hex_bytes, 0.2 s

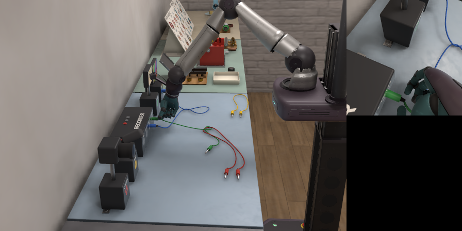R -90 821 1704, -39 83 -39, 10 46 88, 12, tips 18 28 108, 17 66 108, 7 44 71, -10 40 63, -21 39 58. Base. Camera 864, -2 42 91, 100 4 0

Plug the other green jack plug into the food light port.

6F876C7537F37E27ADDFD7F98197EF8067F37FA8007F68308008008008008008007FB7FF800
